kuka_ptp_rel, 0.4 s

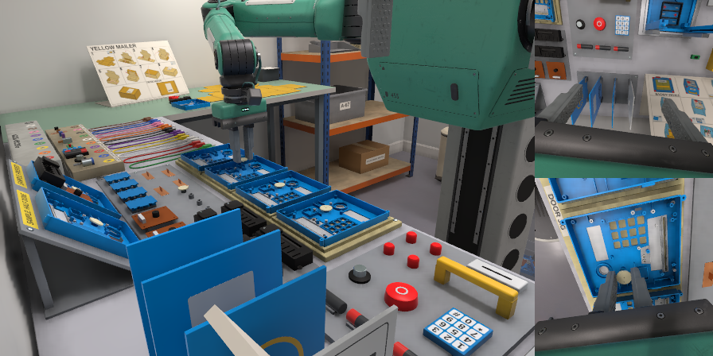R joints 95 55 -107 130 -97 78 -21, 431 -222 39, 0 0 -100, 99 11 0, 20. L joints 115 61 -94 101 -74 105 -138, 545 365 293, 0 0 -100, 0 100 0, 110. Torso joints 564. Camera 755 533 307, -42 -83 -37, -88 47 -5

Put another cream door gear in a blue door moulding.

R: PTP_REL {A1 -0.60, A2 0.15, A3 -0.35, A4 0.25, A5 -0.90, A6 -0.40, A7 0.27}
R: GRIP(9.8)
L: PTP_REL {A1 0.03, A2 0.01, A3 0.02, A4 0.06, A5 0.02, A6 0.02, A7 0.05}
